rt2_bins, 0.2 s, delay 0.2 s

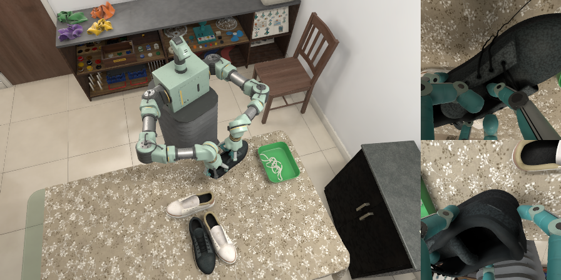R 511 -159 246, -1 20 -98, -85 -52 -10, 90, tips 0 -57 146, 46 22 146, -47 22 147. L 510 -54 271, -1 -14 -99, -4 99 -14, 9, tips 0 0 147, 16 -9 109, -16 -10 109. Base. Camera 994 -568 1564, -41 32 -85, 64 77 -1

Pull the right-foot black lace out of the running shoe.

0 128 128 128 128 128 128 120 128 128 128 128 128 128 128 128 128 128 126 129 99 127 128 238 128 128 128 128 128 128 128 128 128 128 128 128
